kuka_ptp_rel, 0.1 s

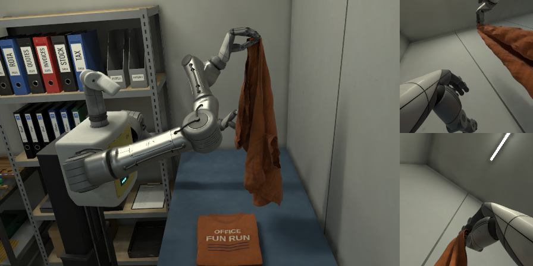R joints 105 15 -47 96 155 81 -112, 616 221 910, 98 18 8, -8 -2 100, 0, tips 17 41 135, 25 54 136, 6 53 136, -11 52 132. L joints -10 49 21 122 104 -4 -40, 589 483 463, 93 -27 -25, -26 -1 -97, 66, tips 12 -10 134, 25 -92 136, 6 -93 135, -11 -93 131. Torso joints 861. Base. Camera 607 -1035 1077, -16 90 -40, 99 15 -7

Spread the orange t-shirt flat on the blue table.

; hold
